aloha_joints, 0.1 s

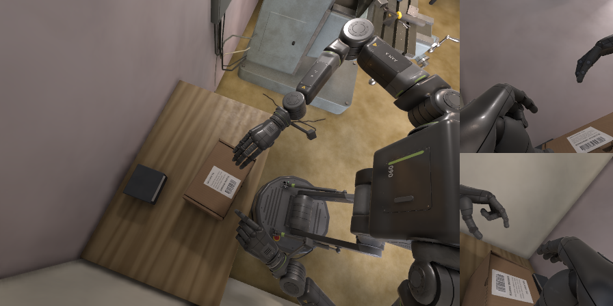R joints 84 44 -101 113 15 -9 66, 461 14 218, 28 52 -80, 38 71 59, 96, tips 15 -12 123, 21 106 124, 4 106 125, -12 107 122, -28 104 102. L joints -15 42 -6 126 -3 -1 51, 430 199 200, 73 -47 -49, -51 10 -86, 39, tips 15 -9 125, 15 -84 126, 6 -43 74, -10 -40 66, -22 -39 60. Torso joints 336. Base. Camera 520 256 869, 1 -34 -94, -95 -30 10
[-0.259, 0.737, -0.104, 2.192, -0.050, -0.022, 0.885, 0.41, 0.015, -0.009, 0.125, 0.015, -0.084, 0.126, 0.006, -0.043, 0.074, -0.010, -0.040, 0.066, -0.022, -0.039, 0.060, 1.471, 0.776, -1.771, 1.965, 0.263, -0.150, 1.159, 1.00, 0.015, -0.012, 0.123, 0.021, 0.106, 0.124, 0.004, 0.106, 0.125, -0.012, 0.107, 0.122, -0.028, 0.104, 0.102, 0.336, 0.000, 0.000, 0.000]

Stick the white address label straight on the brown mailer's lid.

done
